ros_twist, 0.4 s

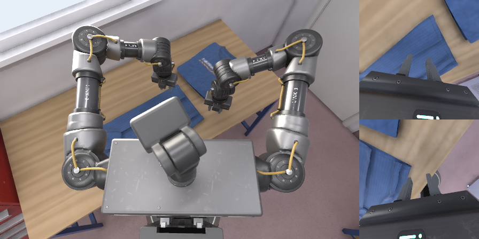R 409 -151 150, 5 1 -100, -27 -96 -2, 37. L 524 85 159, 8 1 -100, -26 -97 -3, 35. Base. Camera -34 -6 1021, 41 2 -91, 1 -100 -2

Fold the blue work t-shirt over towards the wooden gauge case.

right_twist: {linear: {x: 0.019, y: 0.032, z: -0.030}, angular: {x: 0.03, y: -0.04, z: 0.45}}
right_gripper: {position: 0.037}
left_twist: {linear: {x: 0.056, y: -0.031, z: -0.032}, angular: {x: 0.05, y: -0.09, z: 0.45}}
left_gripper: {position: 0.035}
cmd_vel: {linear: {x: 0.000, y: 0.000}, angular: {z: 0.000}}
